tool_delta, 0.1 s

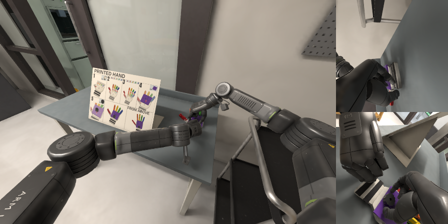R 170 437 473, 0 100 0, -99 1 14, 23, tips 15 20 124, 15 73 125, 6 43 72, -10 40 63, -22 40 56. L 120 448 409, -16 69 70, -97 1 -23, 5, tips 15 -32 125, 15 -62 125, 6 -44 74, -10 -40 66, -21 -40 60. Base. Head -14 32. Camera 472, 2 62 78, 100 -3 0

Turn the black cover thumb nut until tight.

R501501500499500459499t500500500i500499500m500500501r500500502l500500501 L503502503499501501499t501500500i501500500m500500500r500500500l500500500 B500500500
